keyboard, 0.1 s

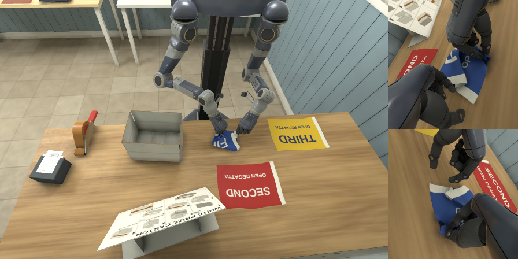R 178 923 588, 0 100 0, 73 0 -68, 0, tips 15 39 125, 16 53 126, 7 45 63, -10 43 56, -22 41 51. L 299 899 579, 1 100 0, 67 0 75, 21, tips 15 -22 124, 15 -72 125, 6 -43 74, -10 -40 66, -22 -39 59. Base. Camera 1745, 3 84 54, 100 -3 0

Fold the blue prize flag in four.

R> a4 r1 w2 e2 L> r1 w1 e4
